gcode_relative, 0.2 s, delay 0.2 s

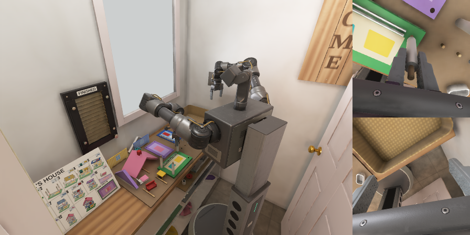R 565 -386 341, 0 0 -100, 0 -100 0, 110. L 436 136 119, -1 0 -100, 57 -82 0, 17. Base. Camera -433 737 924, 73 -49 -48, -57 -82 -1

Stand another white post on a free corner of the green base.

T2 G91 G1 X-0.1 Y0.4 Z-4.9 A0.0 B0.0 C0.0 S8.9
